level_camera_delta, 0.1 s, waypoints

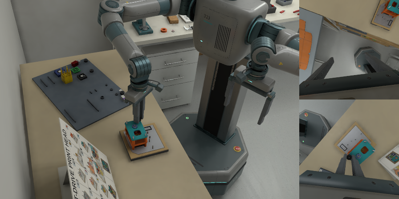R -7 944 963, 0 100 0, -55 0 -83, 20. L 375 792 859, 0 100 0, -74 0 67, 128. Base. Camera 1043, 3 66 75, 100 -4 0

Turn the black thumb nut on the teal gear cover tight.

R500499500500515500494 L501500499500500500500 B500500500
